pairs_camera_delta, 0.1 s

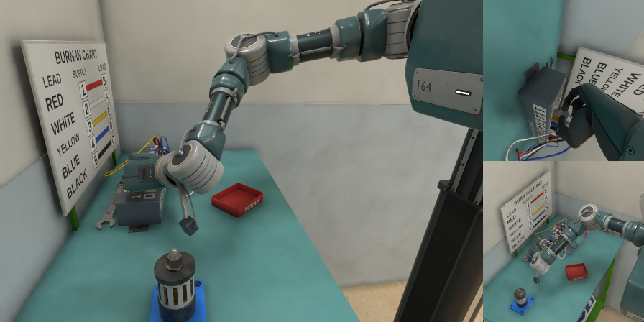R -213 44 633, -18 6 98, -98 7 -19, 3, tips 17 33 107, 20 58 109, 7 45 62, -10 43 55, -22 43 50. Base. Camera 1194, 4 -92 -39

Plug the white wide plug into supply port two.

position x=+2 y=+2 z=+0 rotation rx=+0.0 ry=+0.0 rz=-0.2 grip=-3 thumb thumb_x=+2 thumb_y=+17 thumb_z=-10 index index_x=+1 index_y=-16 index_z=-10 middle middle_x=+0 middle_y=+0 middle_z=+0 ring ring_x=+0 ring_y=+0 ring_z=+0 little little_x=+0 little_y=+0 little_z=+0 | base forward=+0 left=+0 turn_left=+0.0
